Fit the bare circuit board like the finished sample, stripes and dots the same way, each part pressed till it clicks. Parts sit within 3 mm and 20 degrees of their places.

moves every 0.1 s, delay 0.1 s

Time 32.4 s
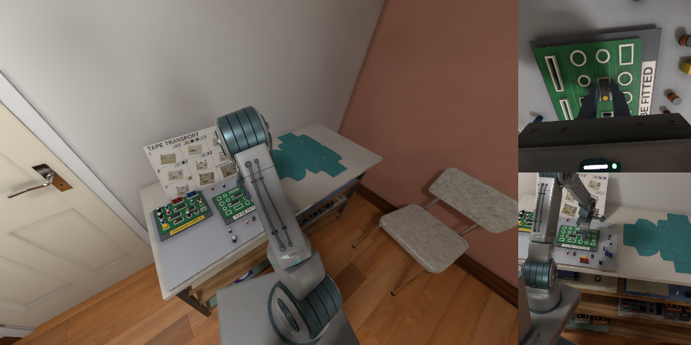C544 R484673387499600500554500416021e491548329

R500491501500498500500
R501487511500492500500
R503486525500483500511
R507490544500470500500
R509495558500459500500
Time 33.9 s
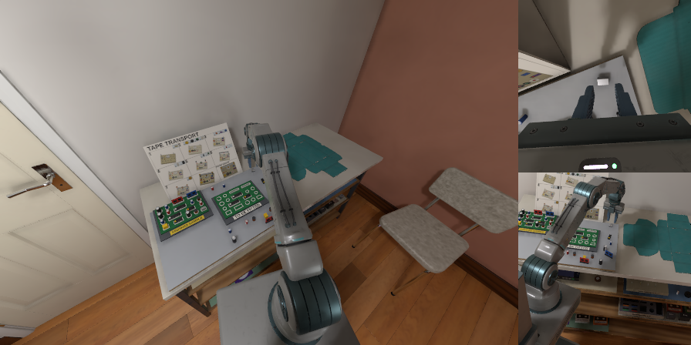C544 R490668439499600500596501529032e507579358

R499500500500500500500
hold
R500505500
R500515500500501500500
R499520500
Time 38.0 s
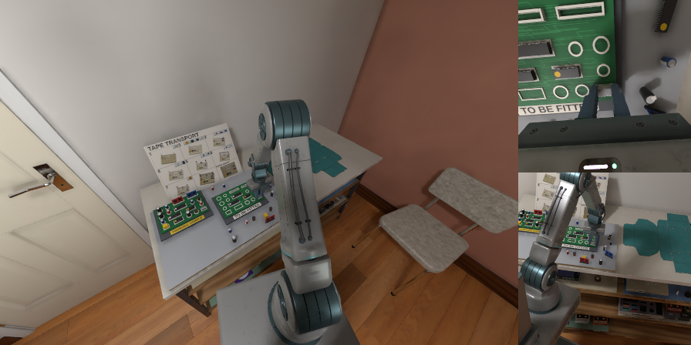C544 R499673388499600500584501555020e513545336

R500498500
hold
hold
hold
R500499500
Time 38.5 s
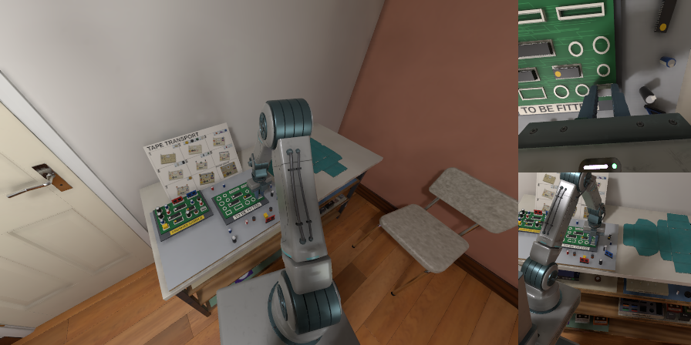C544 R499673387499600500584501555020e514545334

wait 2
R500498500
R500497500
R500497500
R500498500
hold
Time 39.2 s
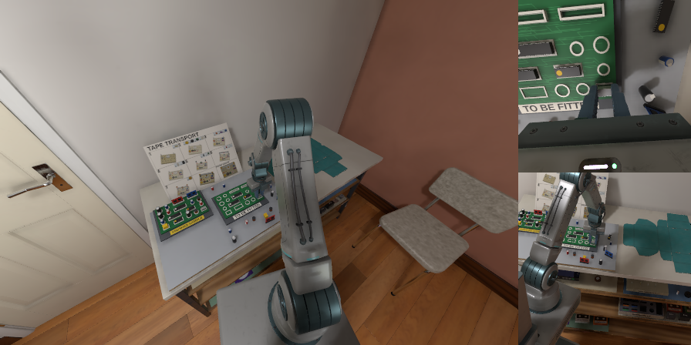C544 R499672387499600500584501555020e514544334

hold
hold
R501501500
R501503500
R500509500
R500513500
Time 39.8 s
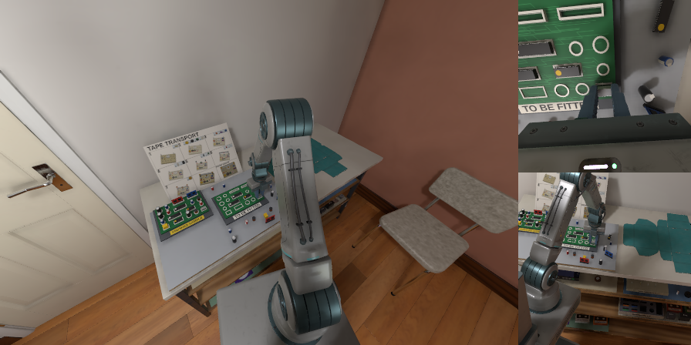C544 R499673387499600500584501555020e514545335

R500515500
R501519500
R501520500
hold
hold
R500510500
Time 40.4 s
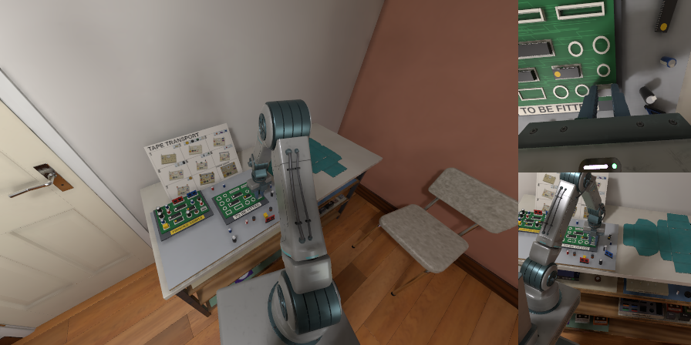C544 R499673388499600500584501555020e513545336

R500501500
R500499500
R500498500
hold
hold
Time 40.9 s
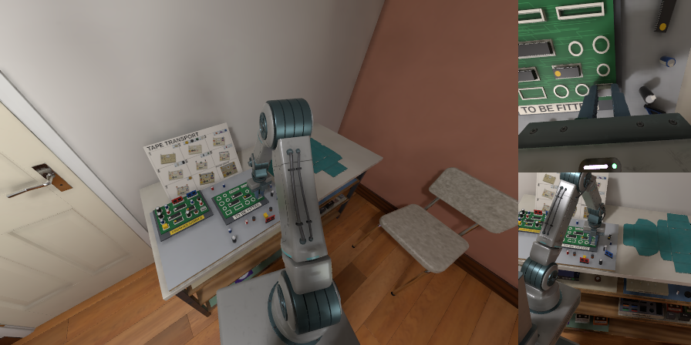C544 R499672387499600500584501555020e514544334

hold
hold
R500501500
R500501500500500500510
R500501500500500500507
hold
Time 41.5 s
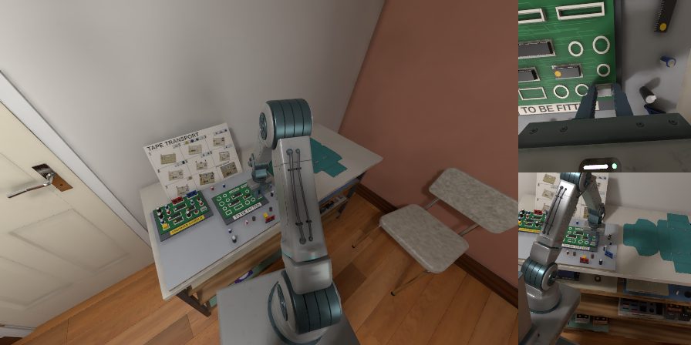C544 R499673387499600500584501555026e514545334

hold
R500499500
R500495500
R501490500
R501491500
R500495500
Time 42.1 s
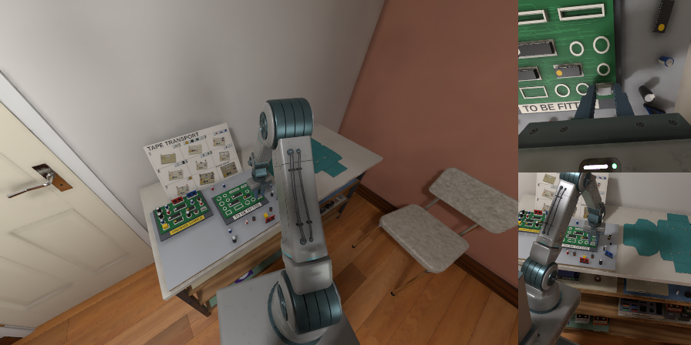C544 R499670387499600500584501555027e514543333

hold
hold
R500500499500500500473
hold
hold
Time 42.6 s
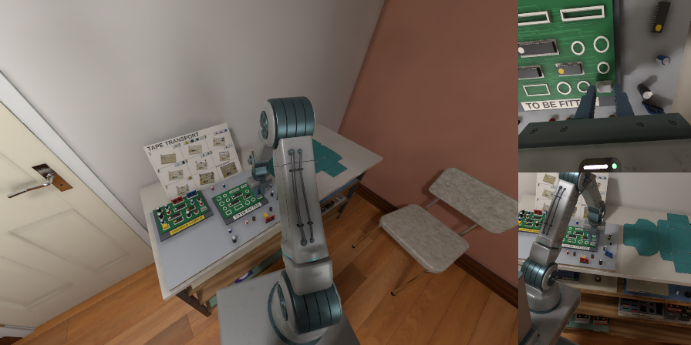C544 R499670387499600500584501555006e514543332

hold
R501501501
R501504500
R500507500
R500510500
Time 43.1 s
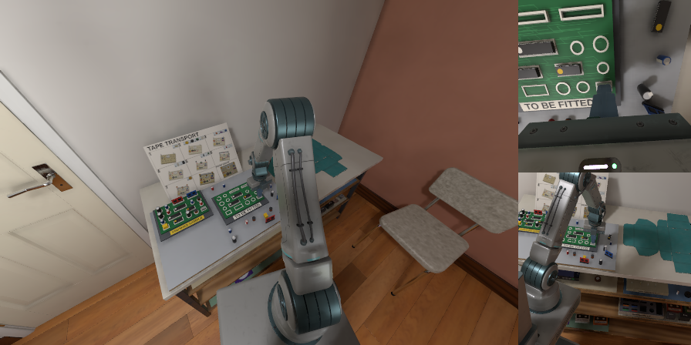C544 R499671387499600500584501555000e514543333

R500512500
R500517500
R500521500
R500522500
R500521500
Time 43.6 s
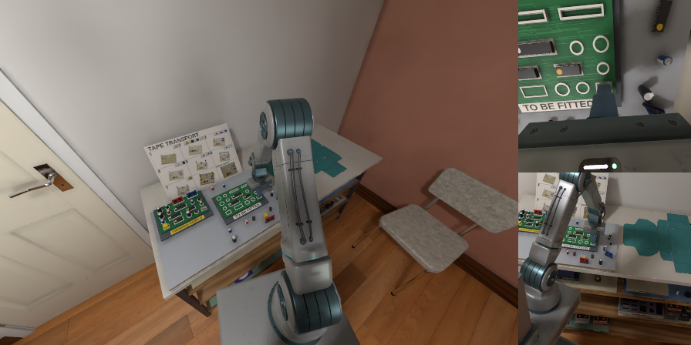C544 R499671388499600501584500555000e514544335

R500515500
R500508500
R500502500
R500497500
R500496500
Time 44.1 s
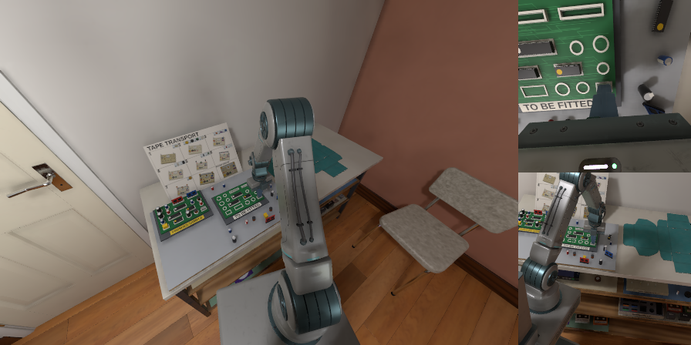C544 R499671387499600500584501555000e514543333

hold
hold
hold
R500499500
R500497502
R502495511500502500500
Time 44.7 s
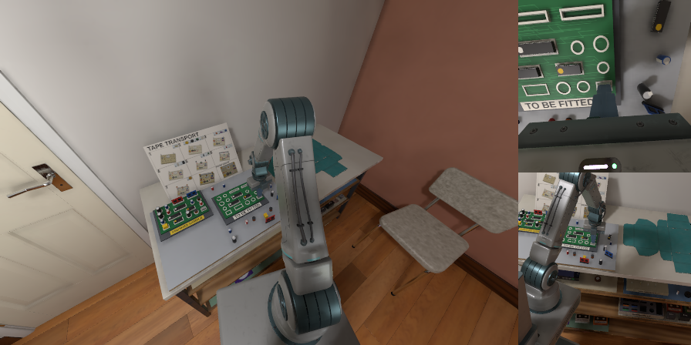C544 R499670387499600500584501555000e514543333

R504495522500504500526
R506497535500506500500
R508499545500507500500
R508500550500508500500
R508500548500508500500
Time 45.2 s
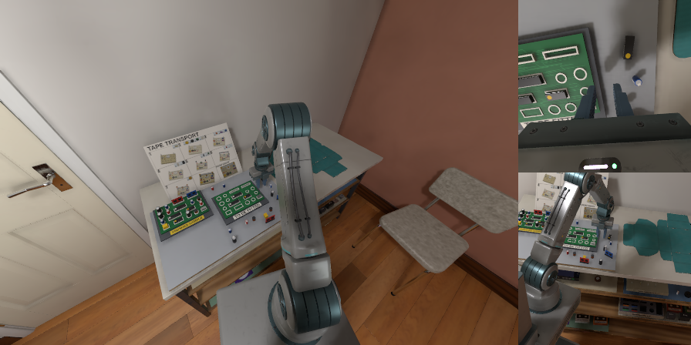C544 R502668406499600500589501545026e515551341

R506500538500506500500
R505500526500504500500
R502500513
hold
hold
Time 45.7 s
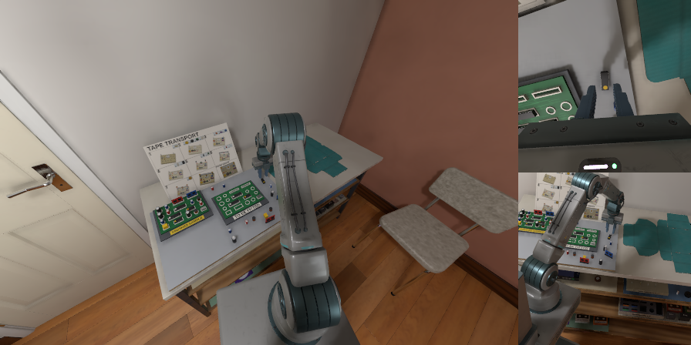C544 R504668418499600499592501539026e516558347

hold
hold
hold
R501510500500501500500
R501520500501502500500
R501522500
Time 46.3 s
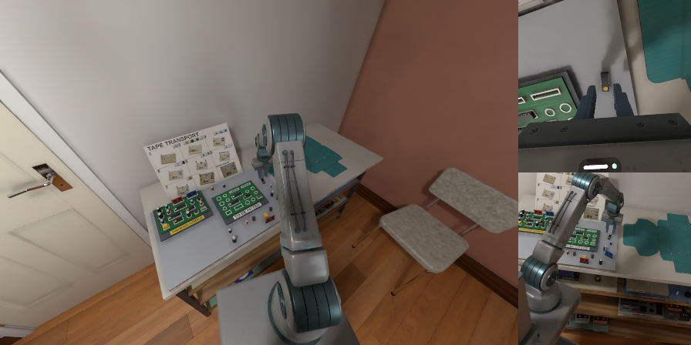C544 R504671418499600500592501539026e515559348

R501516499
R501510500500501500500
R500507500500501500474
hold
R500501500
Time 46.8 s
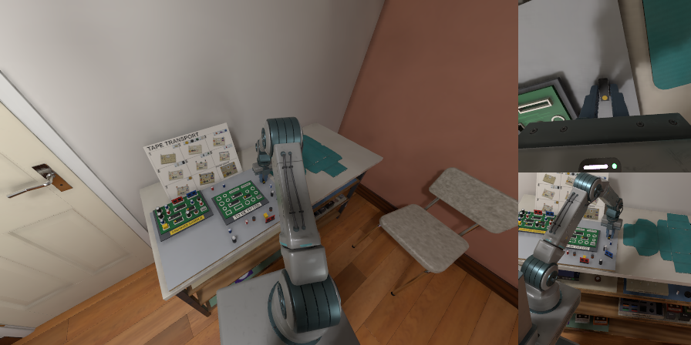C544 R504677418499600501593501537014e515562350

hold
R500499500
R500493500
R499484498500501500500
R494476491500507500500
R488473481500516500500
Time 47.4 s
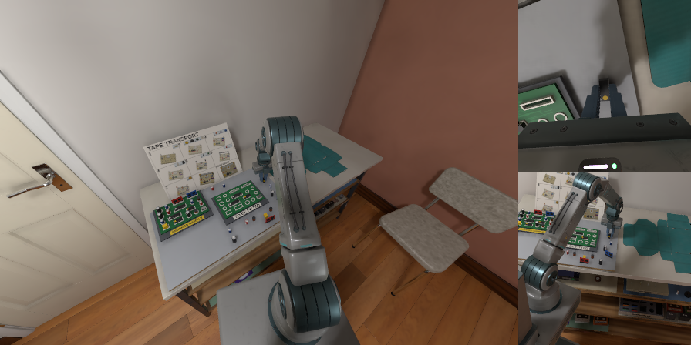C544 R504673417499600501593501536014e514558347

R478480466500529500500
R470490453499539500500
R464497446499544500500
R463499445499547500500
R464500444499548500500e464483462
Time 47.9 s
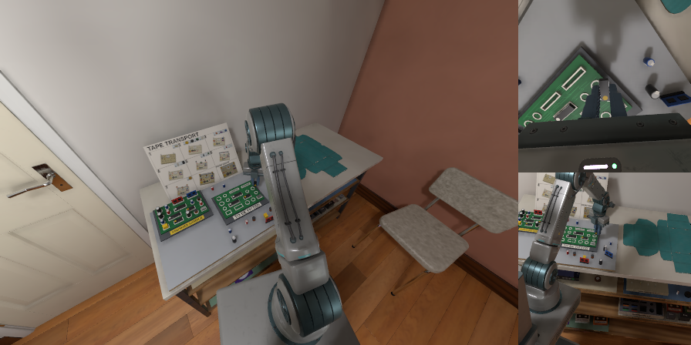C544 R492666399499600501599501483014e504547335

R466501446499546500500
R470505454500539500500
R477510465500531500500
R487512480499518500500
R494511491499508500500
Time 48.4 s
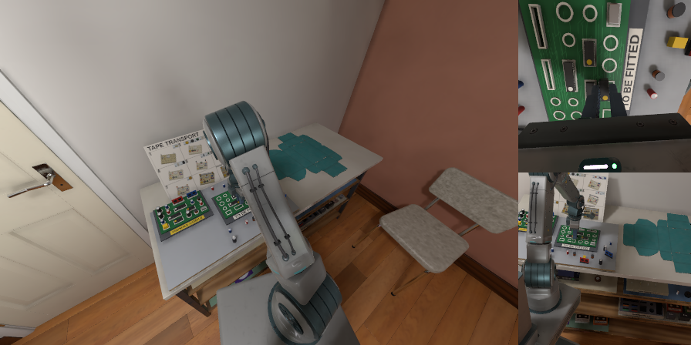C544 R475669372500600500557500418014e487542318

hold
hold
hold
R501502501501500501500
R501505501
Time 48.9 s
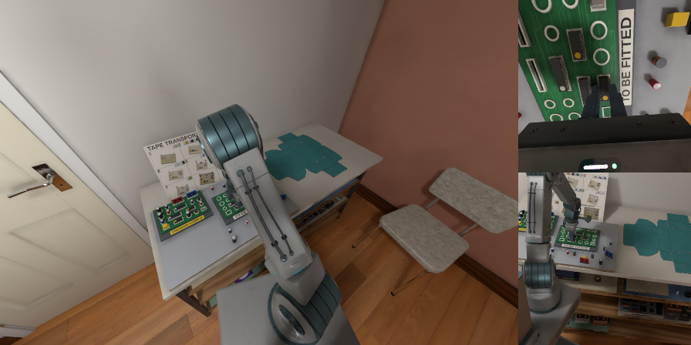C544 R474671371500600500555500416014e486543318

R501509500
R500512500
R500514500
R500518500
R501519500
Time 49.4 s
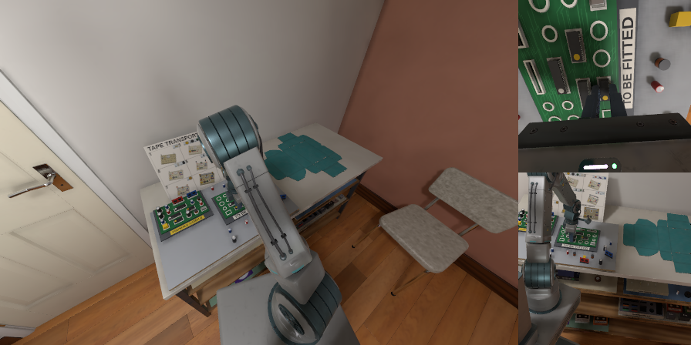C544 R474673372499600501554501416014e486544321

hold
hold
R501508500
R500500500
R500498500
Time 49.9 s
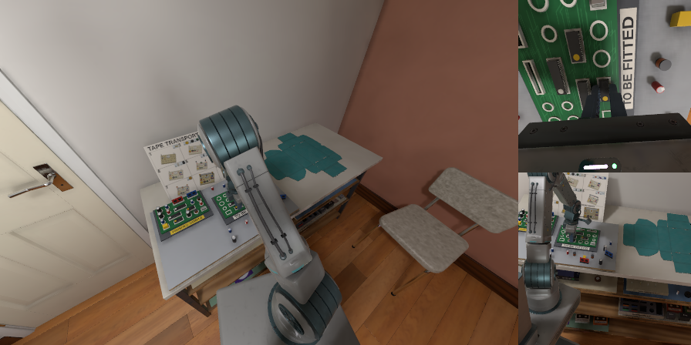C544 R474673371499600501554501416014e486544320

hold
hold
R500498500500500500510
R500498500500500500507
R500498500
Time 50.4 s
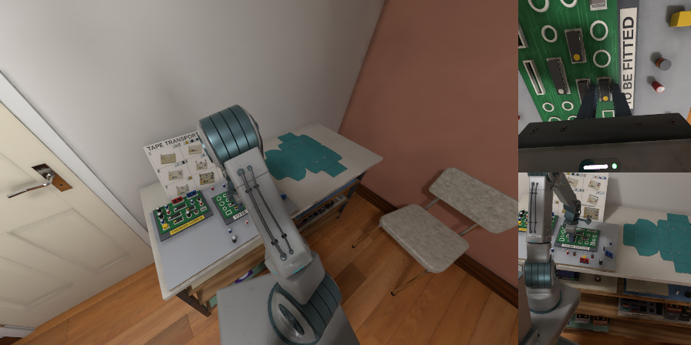C544 R474673371499600501554501416020e486543319

hold
R500498500
R501494499
R508489494500491500500
R522486483500477500500
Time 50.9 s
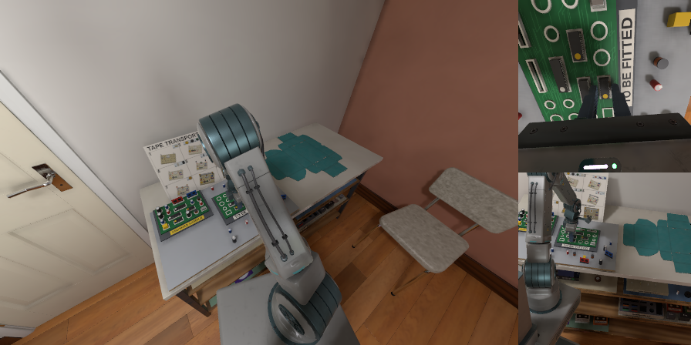C544 R475671371499600500555501417021e487543318

R534488474500464500506
R542494467500456499500
R536500471499461499500
R522503482499475500500
R509503493500488500500
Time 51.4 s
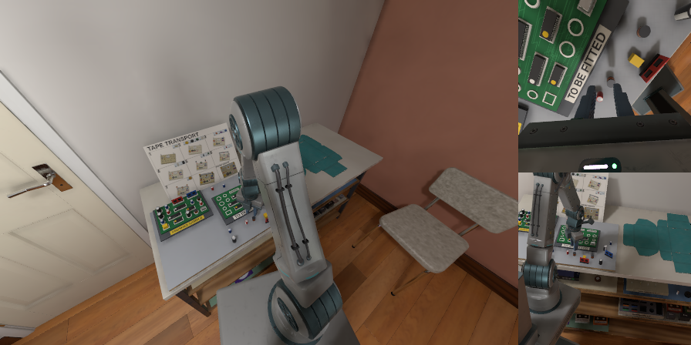C544 R492667357499600500595501468027e504533314

R503502497
hold
hold
R500500501
hold
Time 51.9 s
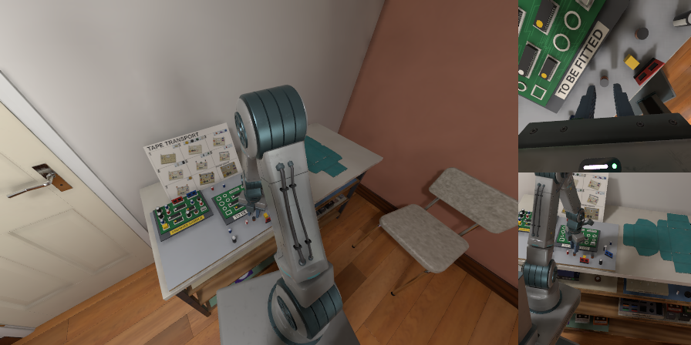C544 R493668356499600500596501472027e504533313

R500502500
R500510501
R500518501
R500519501
R500515500499500500500
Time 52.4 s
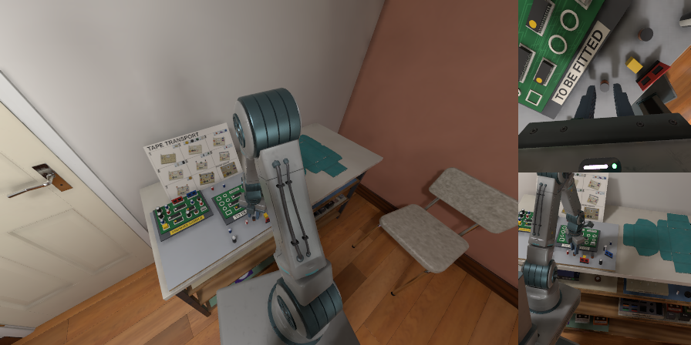C544 R493674357499600500596501471027e503536318

R500510500
R500506501500500500473
R500503500
hold
hold
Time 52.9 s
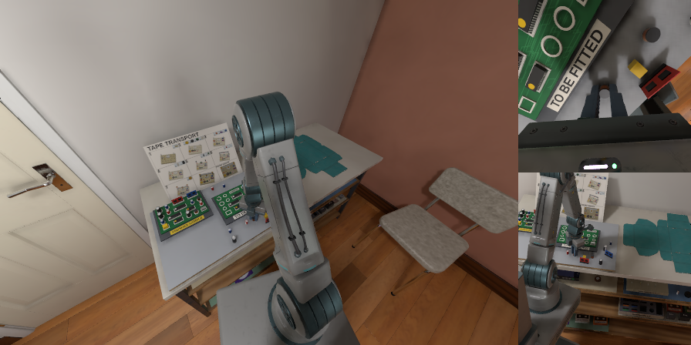C544 R493677357499600500596501471015e502538321

R500500500
R500495500
R500488502
R500480512
R499477526
R498483544
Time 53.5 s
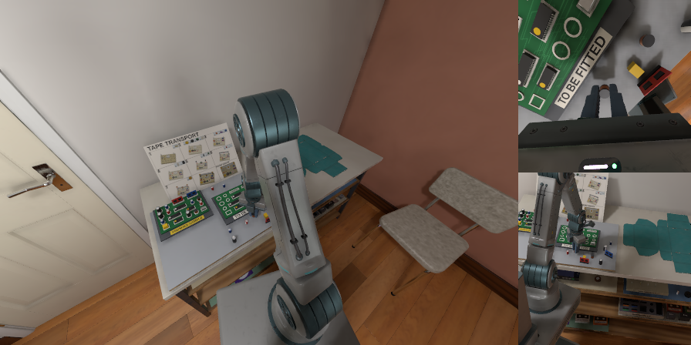C544 R493671360499600500596501471015e503536318

R497492557
R497498564
R496500563
R497503556
R497506547
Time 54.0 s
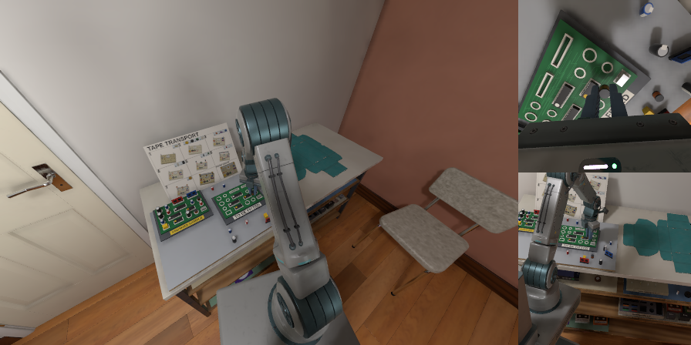C544 R491668393499600499596500471015e501546332

R498507529
R499506513
hold
R500501500
hold
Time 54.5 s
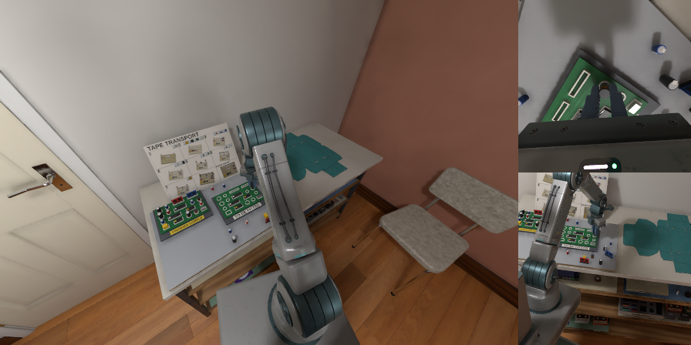C544 R490670401499600500596501471015e501551338

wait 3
R500501500
R500504500
R500509500
R500513500
R500515500
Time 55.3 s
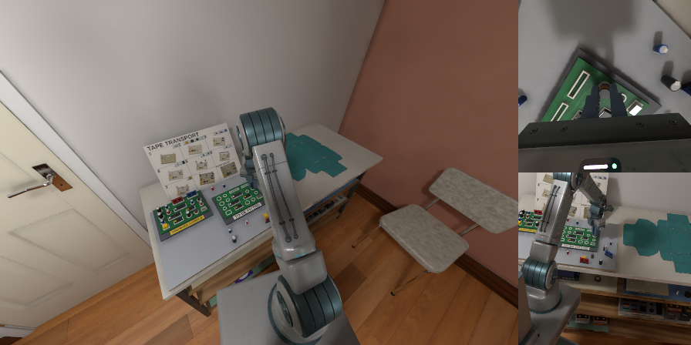C544 R490672401499600500596501471015e501552339

R500519500
R500520500
hold
hold
R500508500
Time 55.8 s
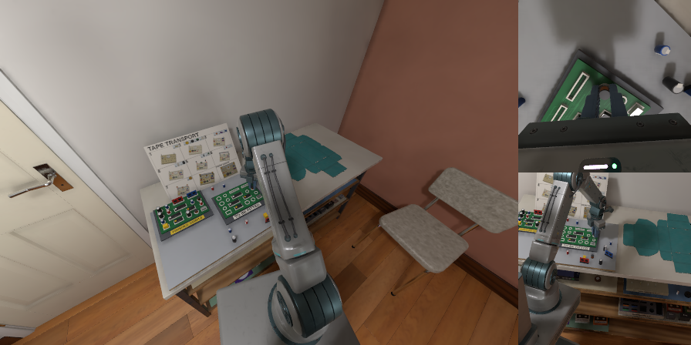C544 R490673402499600500596501471015e500553340

R500500500
R500498500
hold
hold
R500498500500500500510
R500498500500500500507
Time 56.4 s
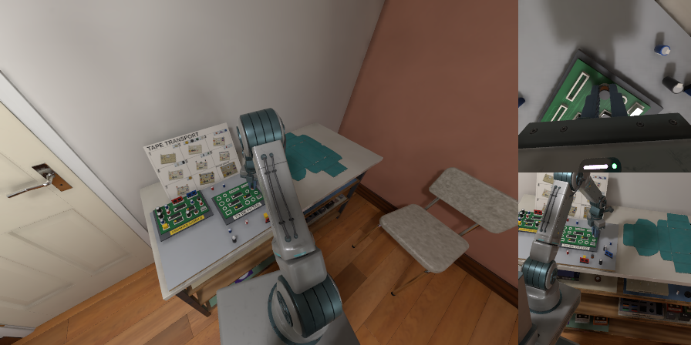C544 R490673401499600500596501471015e501552339

hold
hold
R500495500
R500485499
R506474492500498500500
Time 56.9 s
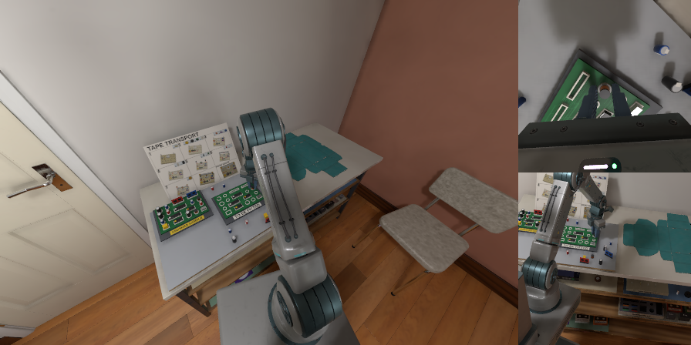C544 R490672401499600500596501471022e501552338

R516466479500494500500
R527469464500489500505
R535481451500484500500
R538499446499483500500
R538514447499483500500
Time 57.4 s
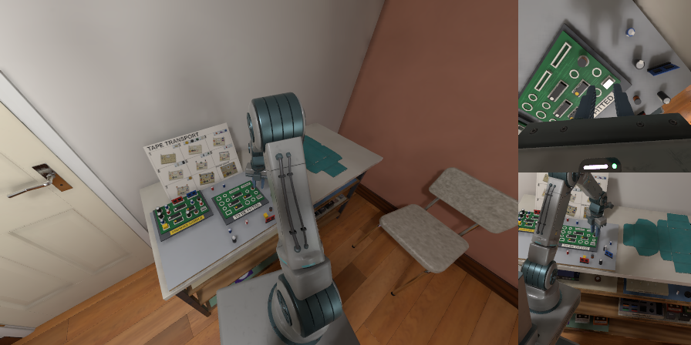C544 R500658388499600500599501486027e509538325

R530523459499487500500
R517525476500492500500
R507519490
R501509497
hold
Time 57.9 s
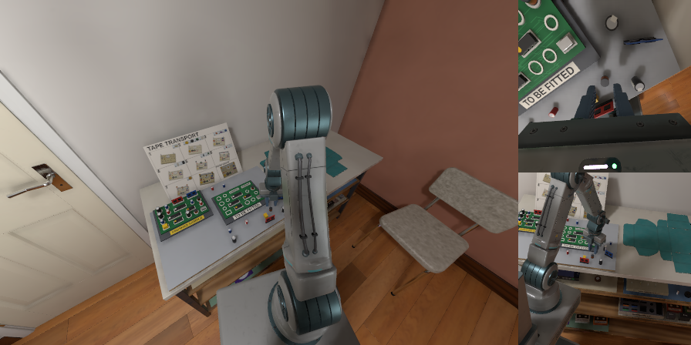C544 R513668370499600500600501506027e517535322

hold
hold
R500510501500500499500
R500518501
R500520501
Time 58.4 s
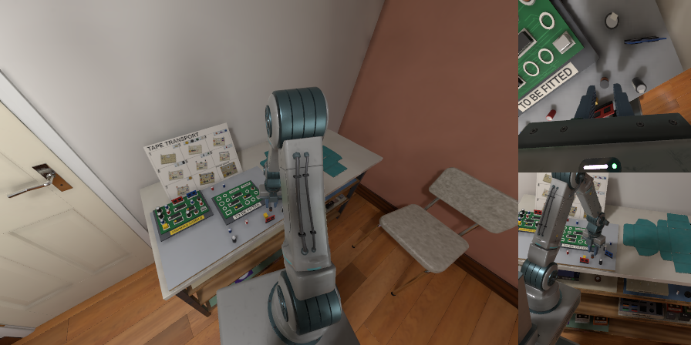C544 R513672370500600500600500505027e516537325

R501515500
R501510500
R500506501500500500473
hold
hold
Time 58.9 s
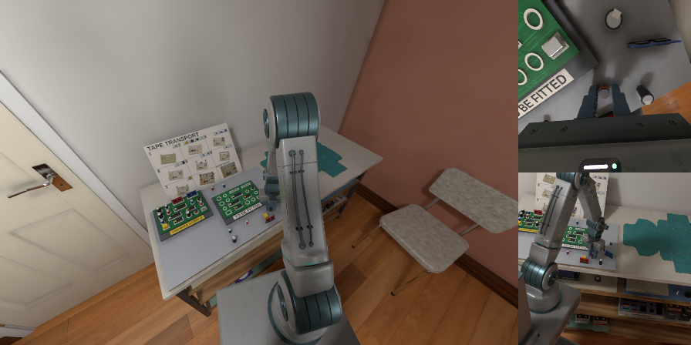C544 R513677370500600500600500505014e515540329

hold
R500499500
R500494500
R497486501500497500500
R483480510500488500500
R466478520500477500500
